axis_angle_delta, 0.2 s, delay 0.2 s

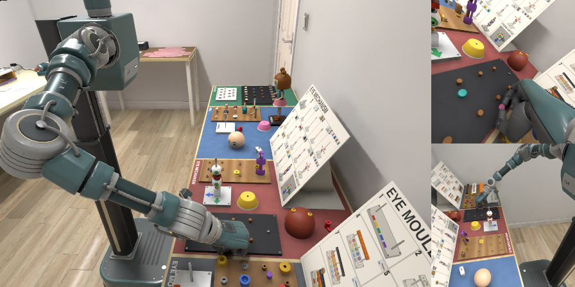R 461 -407 -4, 3 6 -100, 91 41 5, 2, tips 18 34 106, 18 58 108, 7 44 67, -10 41 60, -21 41 54. Base. Camera 473 -872 615, -8 85 -52, 100 8 -4

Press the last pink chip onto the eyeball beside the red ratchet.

position: 0.1 0.2 1.2; rotation: 0.17 0.84 -0.52 3.8; gripper: 0.0; thumb: 0.1 0.1 0.0; index: 0.0 -0.2 -0.1; middle: 0.0 0.0 0.0; ring: -0.1 0.1 -0.1; little: 0.0 0.0 0.0
base: 0.0 0.0 0.0
